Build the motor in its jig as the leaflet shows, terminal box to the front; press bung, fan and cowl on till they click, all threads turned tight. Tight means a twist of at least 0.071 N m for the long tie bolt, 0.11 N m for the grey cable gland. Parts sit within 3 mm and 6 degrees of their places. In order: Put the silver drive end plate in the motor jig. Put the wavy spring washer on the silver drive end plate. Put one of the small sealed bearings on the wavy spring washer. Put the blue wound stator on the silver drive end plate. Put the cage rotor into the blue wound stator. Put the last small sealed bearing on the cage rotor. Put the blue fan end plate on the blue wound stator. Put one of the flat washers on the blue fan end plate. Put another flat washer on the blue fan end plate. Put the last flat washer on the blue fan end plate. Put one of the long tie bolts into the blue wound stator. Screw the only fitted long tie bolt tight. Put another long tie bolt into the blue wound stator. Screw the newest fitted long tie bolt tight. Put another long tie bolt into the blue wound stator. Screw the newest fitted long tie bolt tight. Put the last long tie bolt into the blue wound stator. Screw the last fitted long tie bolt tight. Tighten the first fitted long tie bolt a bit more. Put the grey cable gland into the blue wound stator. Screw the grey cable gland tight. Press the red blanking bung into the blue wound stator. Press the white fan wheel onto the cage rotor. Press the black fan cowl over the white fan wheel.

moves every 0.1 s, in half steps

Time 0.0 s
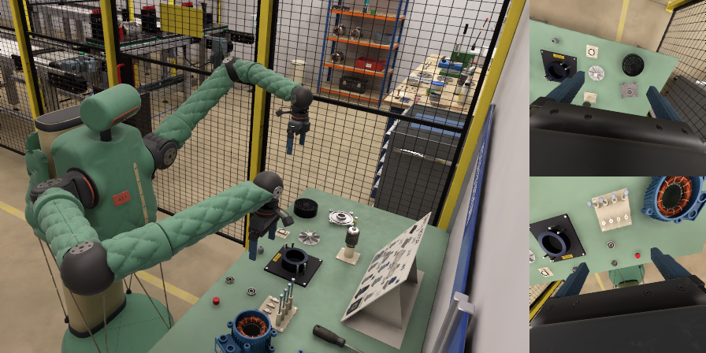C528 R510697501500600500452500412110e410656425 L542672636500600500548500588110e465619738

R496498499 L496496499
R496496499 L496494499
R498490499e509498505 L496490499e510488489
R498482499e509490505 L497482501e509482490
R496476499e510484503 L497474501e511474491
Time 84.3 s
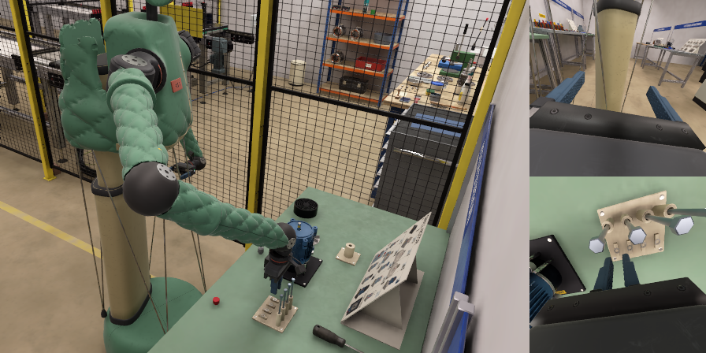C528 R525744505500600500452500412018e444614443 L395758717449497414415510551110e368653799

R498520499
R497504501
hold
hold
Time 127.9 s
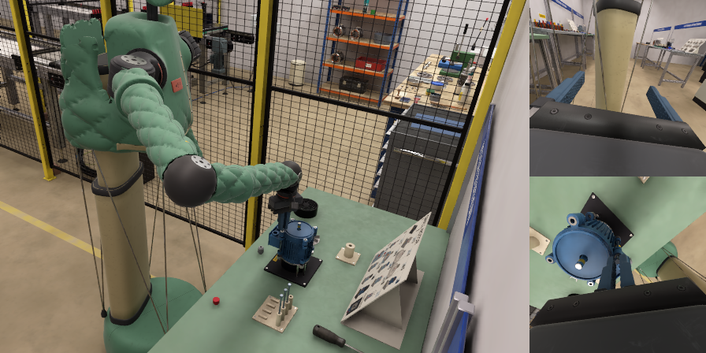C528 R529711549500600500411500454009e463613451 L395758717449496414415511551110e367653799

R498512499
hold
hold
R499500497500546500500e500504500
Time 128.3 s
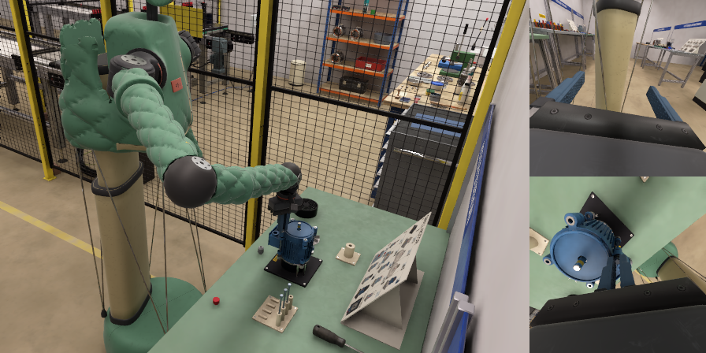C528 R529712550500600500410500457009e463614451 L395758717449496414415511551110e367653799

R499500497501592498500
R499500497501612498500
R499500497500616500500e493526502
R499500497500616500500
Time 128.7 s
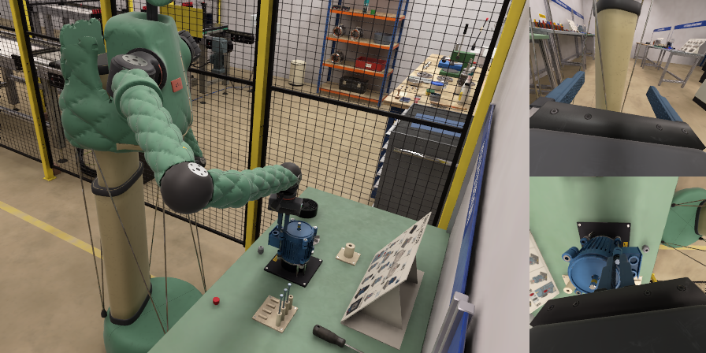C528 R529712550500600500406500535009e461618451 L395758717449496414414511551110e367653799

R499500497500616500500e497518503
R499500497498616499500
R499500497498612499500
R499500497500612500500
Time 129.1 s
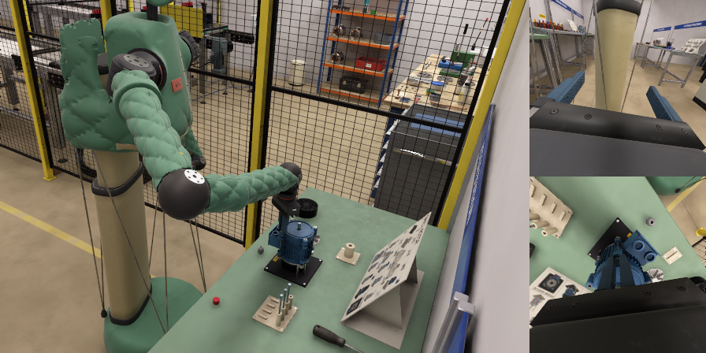C528 R529712550500600499463501593009e460622451 L395758717449496414415511551110e368653799

R499500497500612500500e493522502
R499500497498614499500
R499500497498616499500
R499500497500614500500e491522501
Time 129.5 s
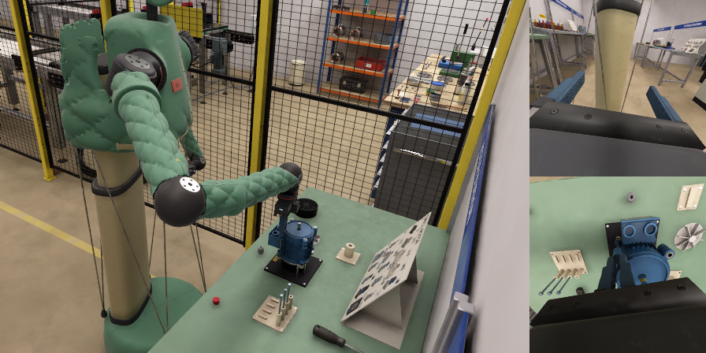C528 R529713550499600500543501590009e457627451 L395758717449496414415511551110e367653799

R499500497500612500500
R499500497498614499500
R499500497498616499500e492522504
R499500497500602500500
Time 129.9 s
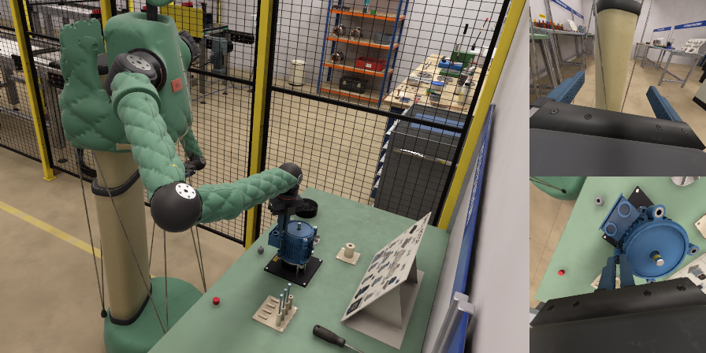C528 R529713549499600500595501530009e455631452 L395758717449496414415511551110e368653799

R499500497500560500500
hold
hold
R498498499
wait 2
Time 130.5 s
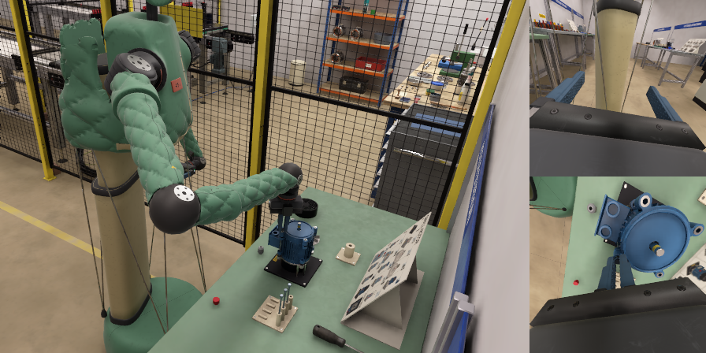C528 R529713549499600500599501514009e454633452 L395758717449496414415511551110e368653799

hold
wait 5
R498498499500500500510
R498500499500492500509
R499500497501454498500
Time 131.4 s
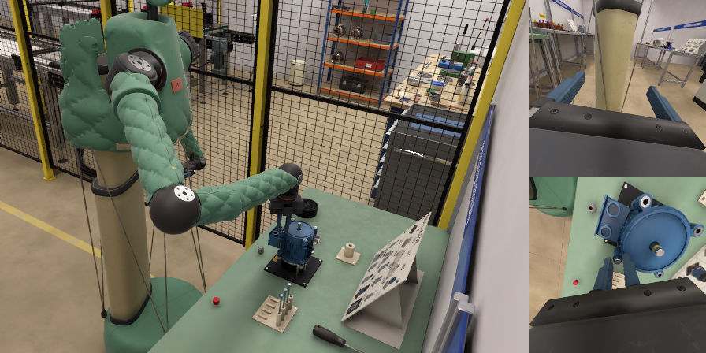C528 R529713550499600500599501516019e454633452 L395758717449496414415511551110e368653799

R499498497501412498500
R498498499500392500500e516478501
R498498499500388500500
R498498499500388500500
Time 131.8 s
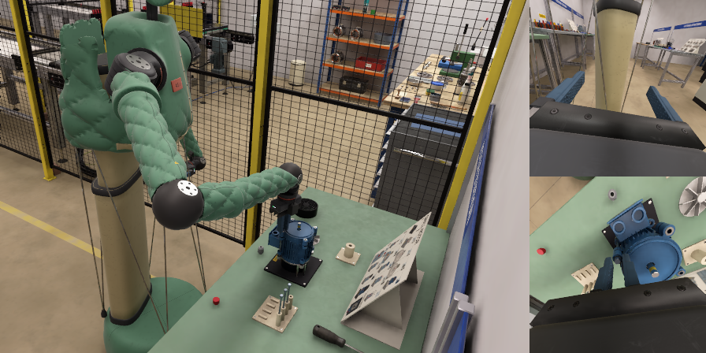C528 R530713549499600500564501576018e456629452 L395758717449496414414511551110e367653799

R498498499500386500500e515480501
R497496501500386500500
R498496499502384501500e515476501
R496496499502386501500
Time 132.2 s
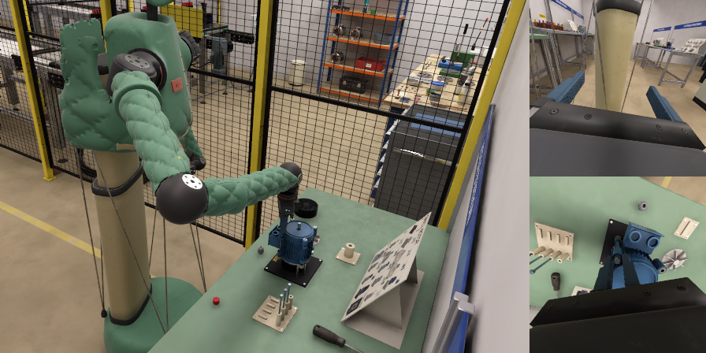C528 R530713550500600499486501599018e459624451 L395758717449496414415511551110e367653799

R496498499500388500500
R496498499500388500500e514480502
R498496499500388500500
R498496499502386501500e514476502
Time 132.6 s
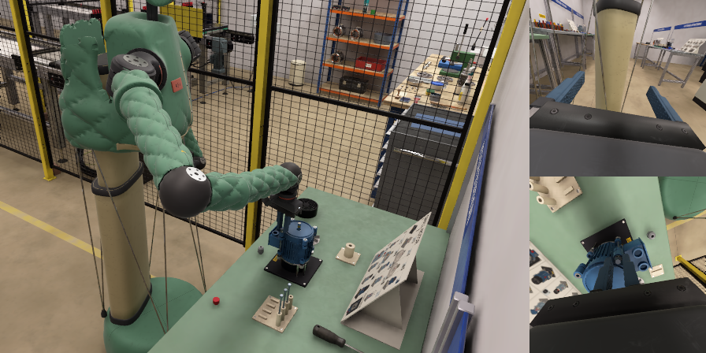C528 R529712550500600499418501557018e461620451 L395758717449496414415511551110e367653799

R498498499502386501500
R499498497500388500500
R499498497500388500500e514478502
R498498499502386501500
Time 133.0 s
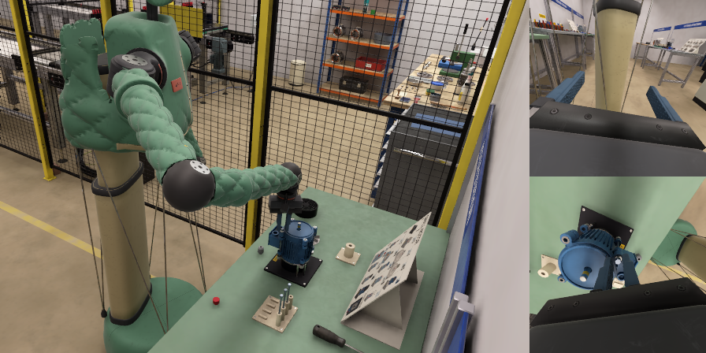C528 R529713550500600499403500478018e463615451 L395758717449496414414511551110e367653799

R498496499502386501500
R496498499500386500500e515478505
R499498497500388500500
R499498497500388500500
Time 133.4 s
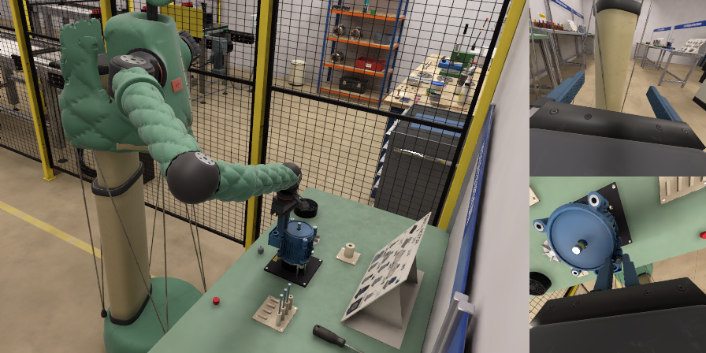C528 R530712550500600500451500413018e465611452 L395758717449496414415511551110e367653799

R496498499500386500500e515476505
R496498499500386500500
R498496499500386500500
R498498499500390500500e515482507
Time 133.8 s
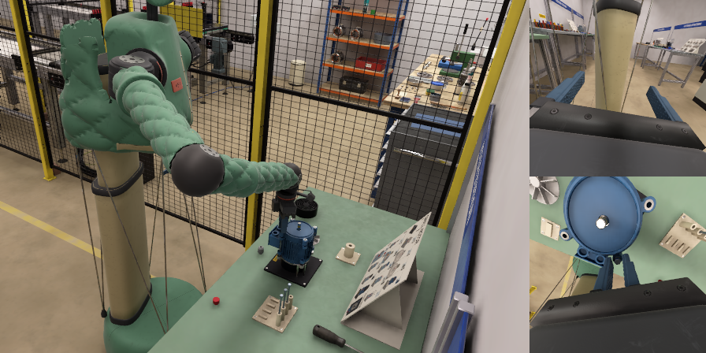C528 R529713550500600500531500405018e467606453 L395758717449496414415511551110e367653799

R498498499500422500500
R499498497500468500482
hold
R497498497500502500500
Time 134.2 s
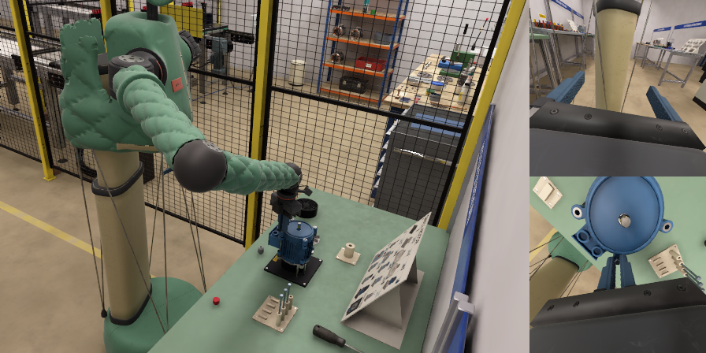C528 R529713550500600500562500421009e468604453 L395758717449496414414511551110e367653799

R497498497500538500500
R499498497500582500500e496514499
R498498499500608500500
R498498499500616500500
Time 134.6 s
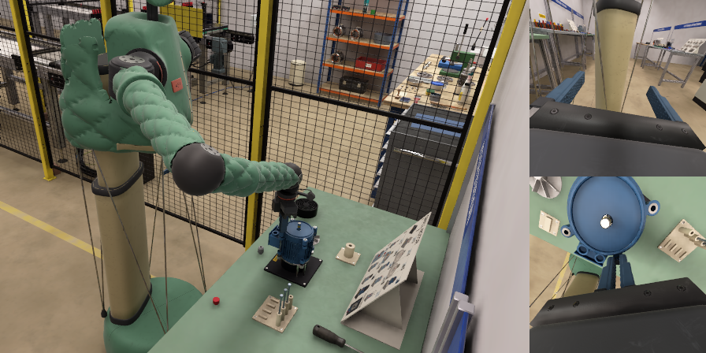C528 R529713550500600500518500402009e467607452 L395758717449496414415511551110e367653799

R498498499500614500500e492520498
R496498499500614500500
R498498499500616500500
R498498499500616500500
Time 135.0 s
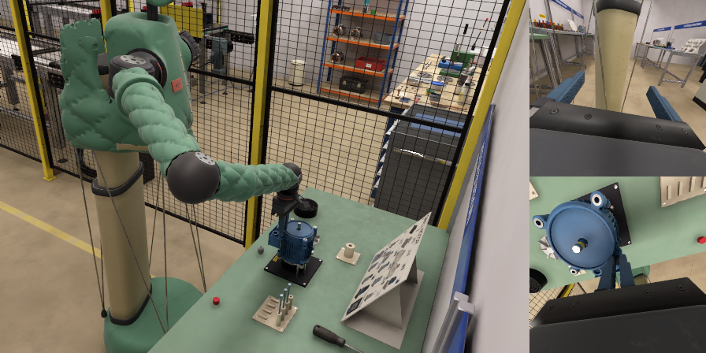C528 R529713549500600500438500422009e464612452 L395758717449496414415511551110e367653799

R498498499500612500500e494520500
R498498499500614500500
R498498499498612499500
R498498499498614499500e494522500
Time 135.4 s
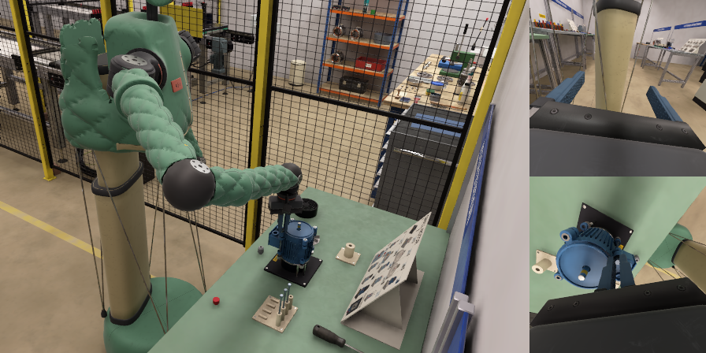C528 R529713549500600500400500491009e462616451 L395758717449497414415511551110e367653799

R498498499501616498500
R500498500501616498500
R500498500500614500500e495520503
R500498500500614500500
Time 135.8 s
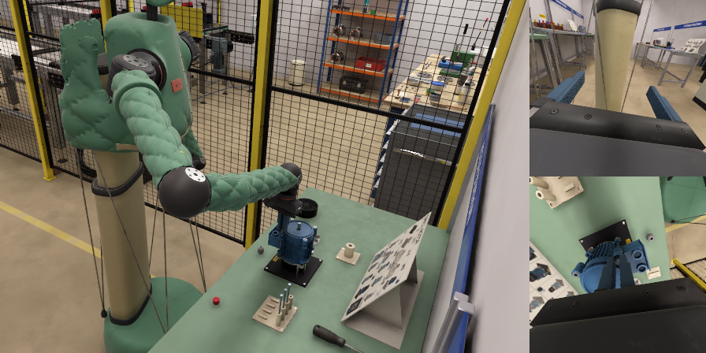C528 R529713549499600500427500569009e460621451 L395758717449497414415511551110e367653799

R500498500498612499500
R500498500498612499500e495522503
R500498500501616498500
R500498500501614498500e493518502
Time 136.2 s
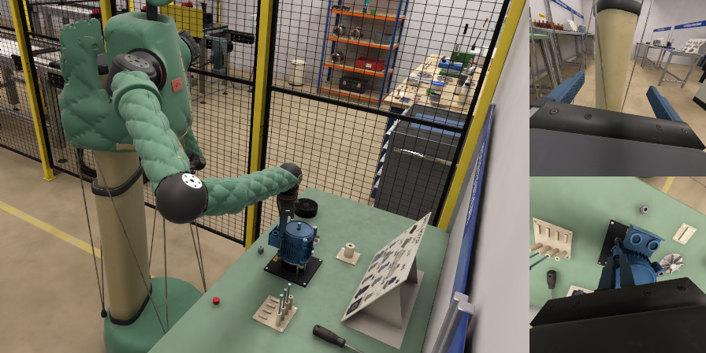C528 R529713550499600500501500600009e458625451 L395758717449496414415511551110e368653799

R501498498499616497500
R501498498498614499500
R501498498500614500500
R501498498500614500500e494520504
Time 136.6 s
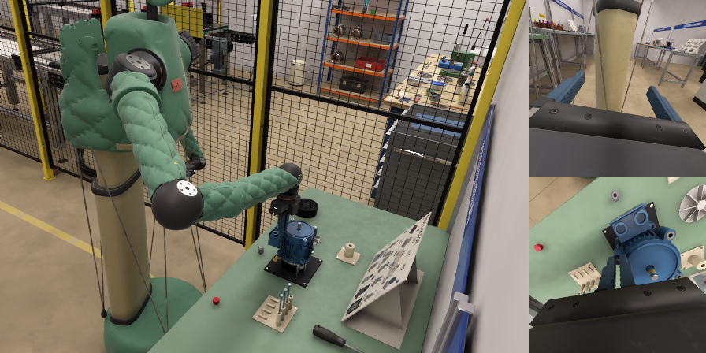C528 R529713550499600500575500566009e455630452 L395758717449496414414511551110e368653799

R501498498498612499500
R499498497498584499500
R499498497501540498500
hold
